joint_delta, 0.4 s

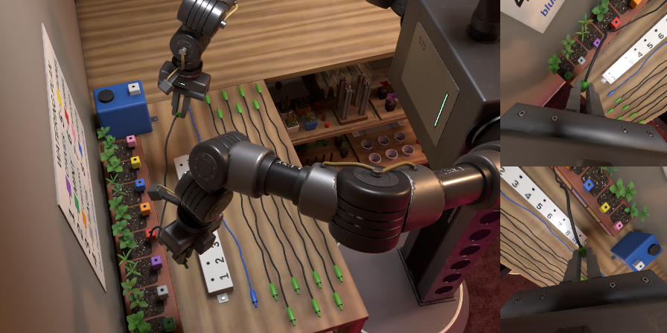R joints 110 17 -112 78 -70 11 86, 656 -168 253, 23 3 -97, 89 -41 20, 11. L joints 113 22 -118 74 -67 15 90, 685 236 279, 27 -3 -96, -78 -60 -20, 11. Torso joints 780. Camera 631 745 1196, -10 -60 -79, -99 17 -1

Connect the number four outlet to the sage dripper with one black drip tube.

R444506567560603393651489 L471582563550593419580489 T501
